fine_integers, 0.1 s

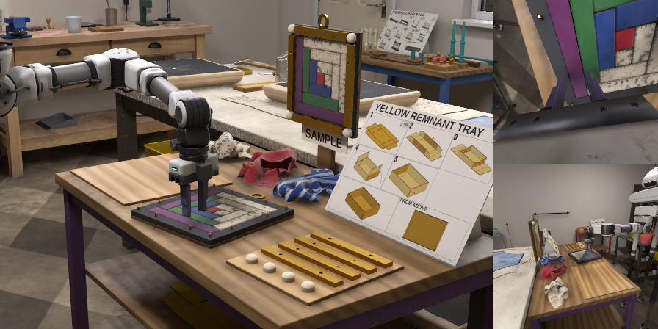R 598 -304 59, 0 0 -100, 98 20 0, 38. Base. Camera -234 -1726 642, 54 79 -28, 83 -57 0
59822,-30423,5899,19831,24351,86,3762,0,0,0

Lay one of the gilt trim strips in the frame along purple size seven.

59852,-30413,8392,19819,24337,-89,3762,1,0,0
